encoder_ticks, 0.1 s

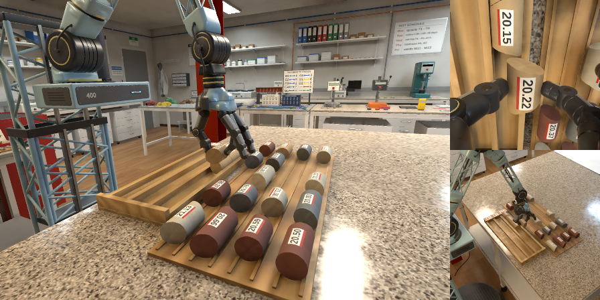R joints -7 36 -8 123 12 21 -10, 607 5 108, 3 -1 -100, 100 -1 3, 38, tips 0 -32 175, 30 95 176, 0 29 177, -30 95 176. Torso joints 673. Base. Camera 931 -635 301, -41 87 -27, 91 42 -3
1963,2453,1958,3443,2186,2282,1936,38,0,-32,175,30,95,176,0,29,177,-30,95,176,673,0,0,2048

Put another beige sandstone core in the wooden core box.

1982,2439,1962,3481,2184,2263,1921,24,0,-6,166,30,95,176,0,-8,161,-30,95,177,673,0,0,2048
